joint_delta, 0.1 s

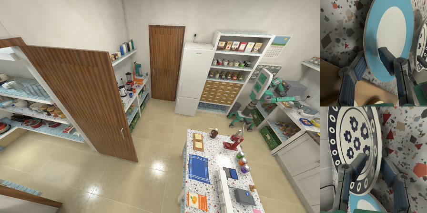R joints 117 10 46 83 -116 -42 3, 731 -109 926, 77 1 -64, -64 -1 -77, 25. L joints 125 18 44 106 -132 -31 6, 626 79 923, 69 -31 -65, 59 -27 76, 19. Torso joints 222. Base. Camera -1606 -2554 2341, -20 73 -65, 96 28 2

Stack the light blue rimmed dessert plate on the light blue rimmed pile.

R501501500501501500499475 L494505504501488497506481
